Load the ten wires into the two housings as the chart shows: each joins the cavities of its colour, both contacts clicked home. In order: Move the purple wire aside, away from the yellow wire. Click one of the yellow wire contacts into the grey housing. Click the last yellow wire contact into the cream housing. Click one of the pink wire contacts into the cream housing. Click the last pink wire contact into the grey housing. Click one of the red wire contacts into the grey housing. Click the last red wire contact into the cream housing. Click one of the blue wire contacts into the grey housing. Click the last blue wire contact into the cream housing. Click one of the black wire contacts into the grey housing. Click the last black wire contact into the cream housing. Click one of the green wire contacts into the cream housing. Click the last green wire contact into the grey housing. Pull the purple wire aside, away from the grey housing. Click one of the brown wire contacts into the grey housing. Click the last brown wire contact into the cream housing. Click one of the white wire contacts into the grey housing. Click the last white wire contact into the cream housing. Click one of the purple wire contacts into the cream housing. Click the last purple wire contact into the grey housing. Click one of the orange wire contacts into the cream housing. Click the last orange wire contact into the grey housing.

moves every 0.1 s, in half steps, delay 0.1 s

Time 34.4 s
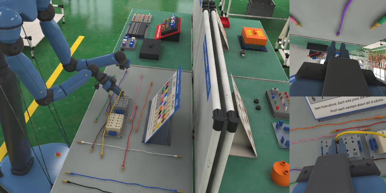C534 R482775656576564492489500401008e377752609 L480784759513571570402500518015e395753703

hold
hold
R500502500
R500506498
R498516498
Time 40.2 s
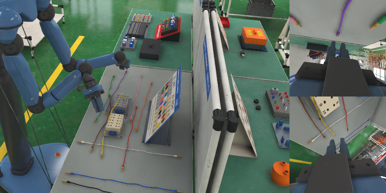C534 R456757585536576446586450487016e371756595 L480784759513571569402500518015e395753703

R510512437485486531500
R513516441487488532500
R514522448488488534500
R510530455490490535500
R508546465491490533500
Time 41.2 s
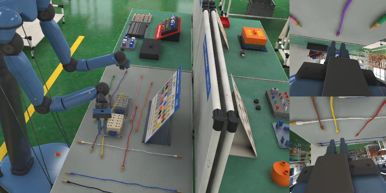C534 R460778567505576436600500508016e380754593 L480784759513571570402500518015e395753703

hold
hold
R503508476
R505518452
R504530435500502500500
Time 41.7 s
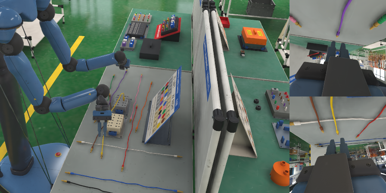C534 R460780562505577436600500508016e380754592 L480784759513571569402500518015e395753703

R503538433
R501546449500502500500
R501548467
R501538486
R500528498500500498500
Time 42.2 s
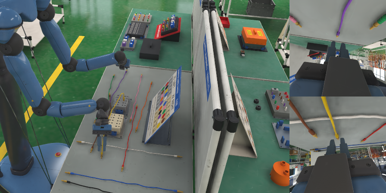C534 R461792550504577436600500507016e379754589 L480784759513571570402500518015e395753703

R500518500
R500512500
hold
hold
R500504500500500500484
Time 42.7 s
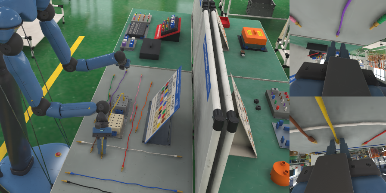C534 R461794550504576436600499506016e379754589 L480784759513571569402500518015e395753703

hold
hold
hold
hold
hold
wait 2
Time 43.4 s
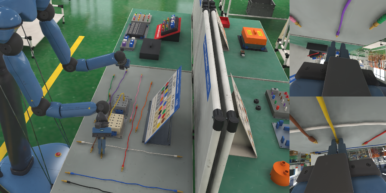C534 R461794550504576436600500506008e379754589 L480784759513571569402500518015e395753703

R502478500504504491500 L523496489498498500500
R502452500508508481500 L546492477496498501500
R505432505508512475500 L566488470496496501500
R508424512509514469500 L577486466494494501500
R512422521509516467500 L580484463492496500500
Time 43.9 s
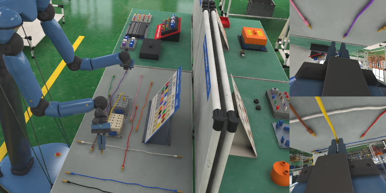C534 R462783551512578439599484499008e377755589 L491782754511573568401500516015e408747703

R515420526509516467500 L578486462492496500500
R518420531509516467500 L564488469494496501500
R520420531509516467500 L548490476496498501500
R522418530509516467500 L525496487
R522412530509516467500 L507498495498500500500
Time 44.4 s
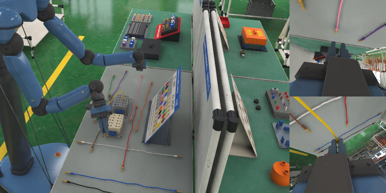C534 R467761559528578444587455482008e381754590 L509779746508576564401500512015e424736702

R523412528507518469500
R523414524507520469500
R520418521507520469500 L500500502
R518424518505520466500
R513434517505520466500
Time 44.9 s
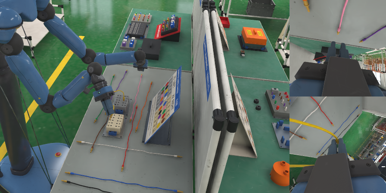C534 R472738566541571443565433464008e391750594 L509779746508577564401500512015e424736702

R508442520507518469500
R501458523510520472500
R495472523514520472500
R488490526520520476500
R482508527525518479500
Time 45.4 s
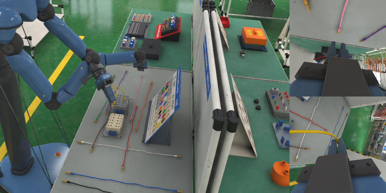C534 R473726572549564442536424446008e393749597 L509779746508577564401500512015e424736702

R477522528528516484500
R475534529530516484500
R472544533532516487500
R470550532533514489500
R472556533535514491500
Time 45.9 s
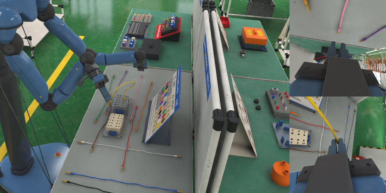C534 R466734580551572453514438422008e383752596 L509779746508577564401500512015e424736702

R477560532535514491500
R482562533537512492500
R486566534537510492500
R491570533534510487500
R498572534531508480500
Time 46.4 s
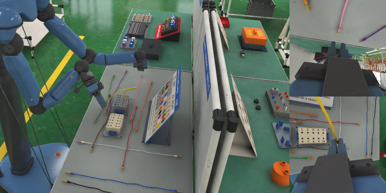C534 R461752589553580472500467406008e368756593 L509779746508577564401500512015e424736702

R508570530528506476500
R515566524526504473500
R522560513525502471500
R528552504521502472500
R525538497513502476500
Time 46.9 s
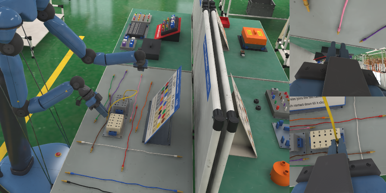C534 R465770595569571489490494401008e350757589 L509779746508577564401500512015e424736702

R519524496508502483500
R511510496502500490500
hold
hold
R500500500500500500500
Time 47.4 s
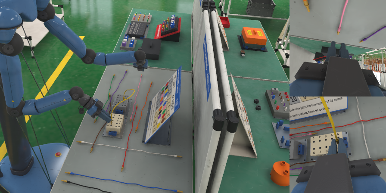C534 R468775595576564492489500401008e347757589 L509779746508577564401500512015e424736702

hold
L500500498
hold
hold
hold
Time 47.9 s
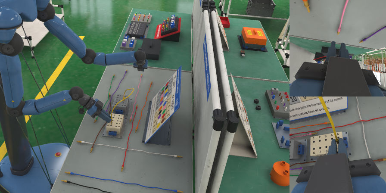C534 R468775595576564492489500401008e347757589 L509779746508577564401500512015e424736702

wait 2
R498502500
R496506499
R496516499
R498524500
R500516500
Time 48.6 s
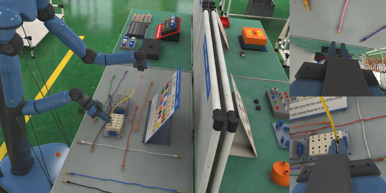C534 R468777594576564492489500401008e346757589 L509779746508577564401500512015e424736702

hold
hold
hold
R500516500
R498524500501500504500
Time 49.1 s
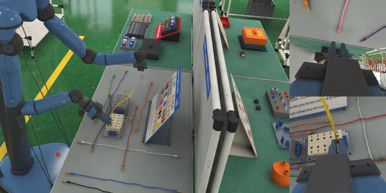C534 R468779594577563492489500401008e345757588 L509779746508577564401500512015e424736702

R498526500501500506500
R498530500
R498528500
hold
hold
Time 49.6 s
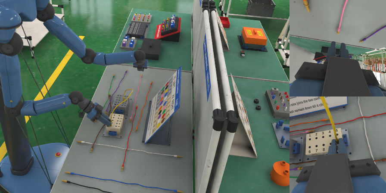C534 R468781594577563492489500401008e345757588 L508779746508577564401500512015e424736702

R498512500501500506500 L508522512
R500504500501500504510 L509544525500498500500
R500504500502500502504 L507554522
L503552513
R500500500500500502500 L501542506
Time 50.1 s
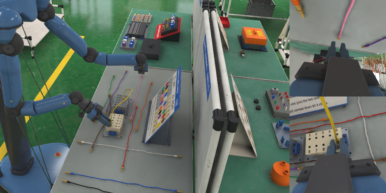C534 R468781594577564492489500401018e345757588 L510790750507577564401500511015e427734704

R498496502 L500528500
R483486504 L500518498
R466472505 L500512500500500500484
R459456491
R465446472
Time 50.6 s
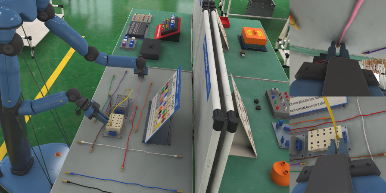C534 R461775594576564492489500401012e340756588 L510794750507576564401500511011e428732704

R487450448500500502500
R508458428499500504504
R520464420
R523470425 L500506500
R522476439
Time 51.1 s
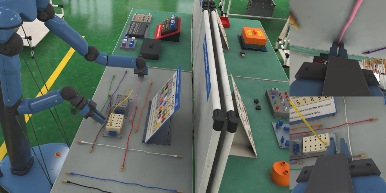C534 R463764576575565492490500401016e346757591 L510794750507576564401500511008e428732704

R516482454500500502500
R510490475
R504498493
hold
hold
hold
